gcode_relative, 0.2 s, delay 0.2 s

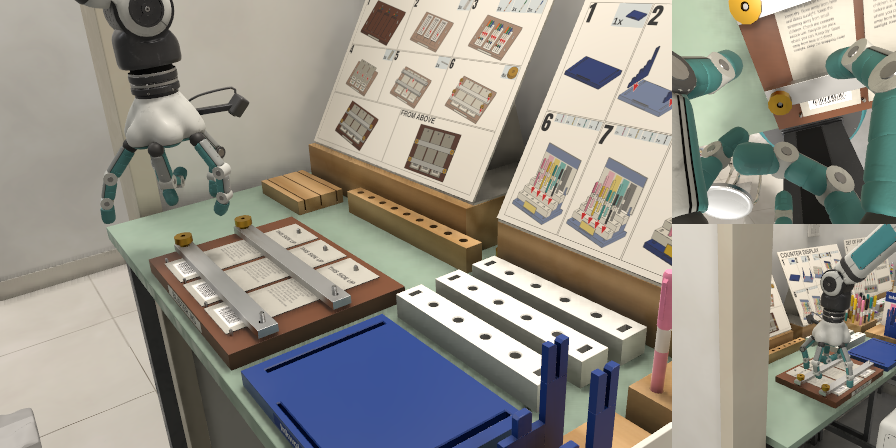R 426 -1 96, 2 0 -100, -94 -33 -2, 101, tips 0 -59 146, 57 -18 146, -13 -18 105, -55 76 143, -37 -12 146. Base. Camera 205 -822 392, 45 81 -39, 85 -52 -9

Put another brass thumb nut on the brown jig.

G91 G1 X12.4 Y-16.0 Z9.0 A-1.0 B-2.6 C13.7 S114.3
M100 (middle) -0.1 0.4 -3.1
M100 (ring) -3.4 3.8 -3.5
